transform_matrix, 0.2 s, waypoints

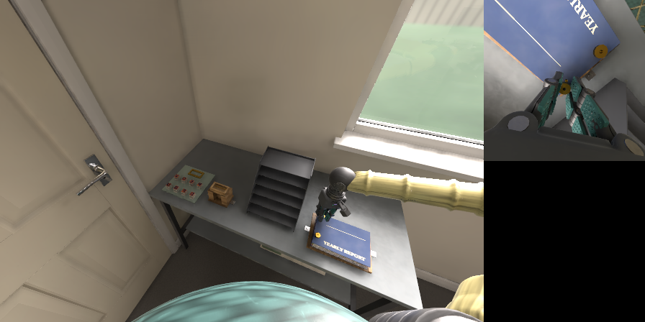R 493 -446 80, 0 0 -100, 14 99 0, 17. Base. Head -11 43. Camera 132 -17 807, 72 -14 -68, -19 -98 0
matrix: -0.990 0.138 0.000 0.493 0.138 0.990 -0.001 -0.446 0.000 -0.001 -1.000 0.080; gripper: 0.017
base: 0.000 0.000 0.000
head: -0.194 0.750

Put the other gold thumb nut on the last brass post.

matrix: -0.990 0.138 -0.001 0.489 0.138 0.990 0.000 -0.443 0.001 0.000 -1.000 0.074; gripper: 0.000
